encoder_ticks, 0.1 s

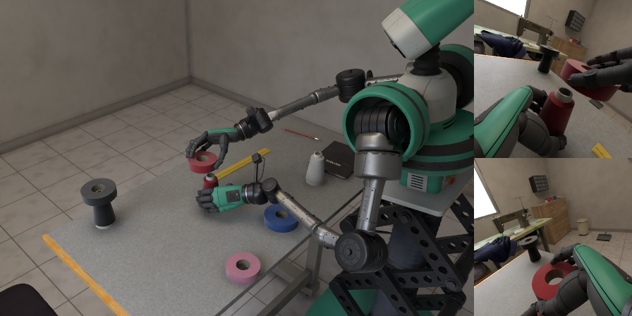R joints 82 -12 -96 56 -137 12 -84, 521 356 904, -16 80 -58, 93 32 18, 76, tips 15 2 124, 21 86 126, 4 101 125, -13 98 122, -27 92 108. L joints -15 30 -2 118 -36 -46 134, 497 357 793, 84 -17 -52, -28 -95 -13, 49, tips 16 -14 124, 21 -77 125, 4 -80 125, -12 -80 122, -27 -76 109. Torso joints 221. Camera -307 1108 1615, 57 -62 -53, -73 -68 1
2987,1911,951,2681,487,2179,1093,76,15,2,124,21,86,126,4,101,125,-13,98,122,-27,92,108,1873,2392,2028,3391,1640,1526,3573,49,16,-14,124,21,-77,125,4,-80,125,-12,-80,122,-27,-76,109,221

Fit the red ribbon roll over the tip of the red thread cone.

2935,1931,1008,2750,389,2247,1109,61,14,11,125,21,87,126,4,94,125,-12,95,122,-28,92,108,1872,2393,2029,3391,1640,1526,3573,35,15,-35,121,20,-69,123,4,-72,124,-13,-77,121,-27,-76,109,221
